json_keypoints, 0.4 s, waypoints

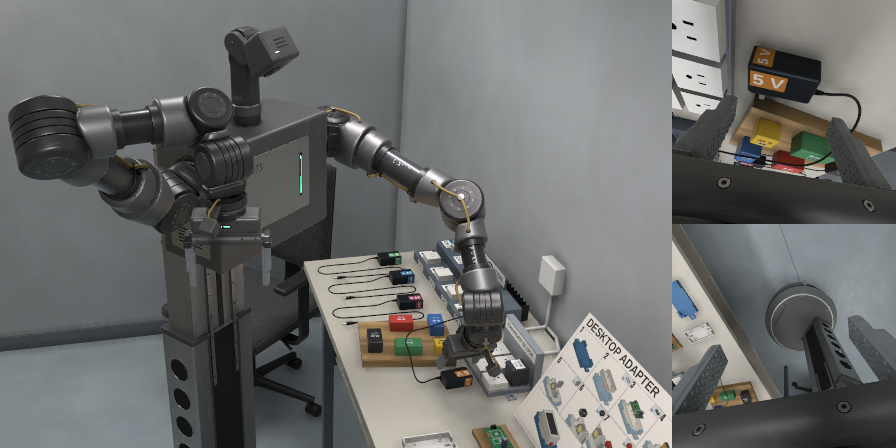R 331 -352 533, 0 0 -100, -77 -64 0, 110. L 468 261 75, -42 32 -85, -60 -80 -1, 82. Base. Camera 1151 -1155 1179, -54 72 -43, 80 60 1
{"right": {"points": [331.6, -352.1, 652.8, 381.1, -310.2, 532.7, 281.6, -393.8, 532.8]}, "left": {"points": [518.6, 222.6, 176.9, 437.5, 220.7, 75.0, 498.5, 302.0, 75.6]}, "base": [0.0, 0.0, 0.000]}

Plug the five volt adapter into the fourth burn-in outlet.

{"right": {"points": [330.8, -350.1, 653.5, 380.4, -308.3, 533.4, 280.9, -391.9, 533.6]}, "left": {"points": [519.2, 220.9, 168.9, 436.5, 220.6, 68.2, 498.4, 301.2, 68.3]}}
